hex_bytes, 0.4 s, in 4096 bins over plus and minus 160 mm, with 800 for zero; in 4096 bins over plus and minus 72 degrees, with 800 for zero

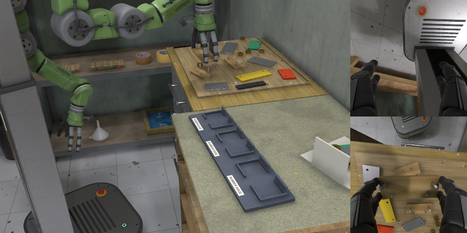R 84 499 1321, 0 100 1, -28 -1 96, 124, tips 18 -69 147, 18 72 147, -18 72 147, -18 -69 147. L -523 913 1386, -36 91 -23, 54 0 -84, 126, tips 18 74 147, 18 -74 147, -18 -74 147, -18 74 147. Base. Camera 1465, -3 50 86, 100 5 0

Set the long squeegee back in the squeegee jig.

8DA22D7AF80080080021580080080080081280680081280580080E803800800800800800800000800800800800800800800800800800800800800800800
